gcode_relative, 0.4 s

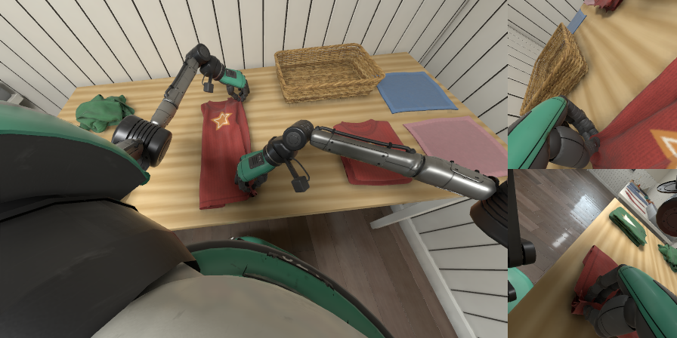R 287 146 28, -2 3 -100, -55 83 3, 1, tips 17 44 121, 22 60 125, 5 60 125, -13 55 122, -28 57 109. L 623 368 28, 19 9 -98, -55 83 -3, 0, tips 14 -44 121, 17 -58 125, 4 -54 123, -12 -52 122, -27 -53 110. Base. Head 26 54. Camera 111 32 493, 43 25 -87, 43 -90 -5

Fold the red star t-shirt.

T1 G91 G1 X3.5 Y-4.6 Z-3.1 A0.0 B0.0 C0.0 S0.0
T2 G91 G1 X3.2 Y-4.4 Z-4.0
